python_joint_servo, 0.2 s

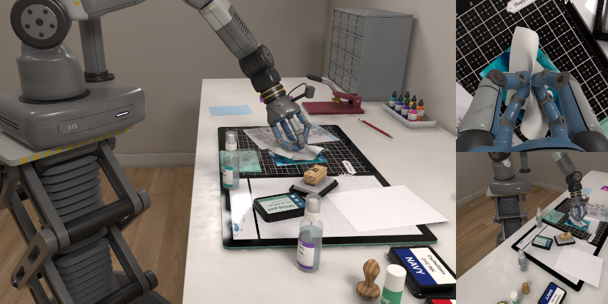R joints -59 66 75 121 -28 52, 384 418 36, 53 10 -84, -44 -82 -37, 5, tips 0 -10 121, 7 0 120, 0 8 120, -8 0 120. Torso joints 218. Camera 889 -380 408, -63 67 -38, 73 68 -1
arm.servo_j([-1.023, 1.157, 1.303, 2.116, -0.493, 0.909])
arm.gripper.move(0.005)
arm.move_thumb(0.000, -0.010, 0.121)
arm.move_index(0.007, 0.000, 0.120)
arm.move_middle(0.000, 0.008, 0.120)
arm.move_ring(-0.008, 0.000, 0.120)
torso.move(0.218)

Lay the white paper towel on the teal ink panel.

arm.servo_j([-1.022, 1.200, 1.277, 2.086, -0.484, 0.941])
arm.gripper.move(0.000)
arm.move_thumb(0.000, 0.006, 0.110)
arm.move_index(-0.015, 0.000, 0.103)
arm.move_middle(0.000, -0.015, 0.102)
arm.move_ring(0.016, 0.000, 0.102)
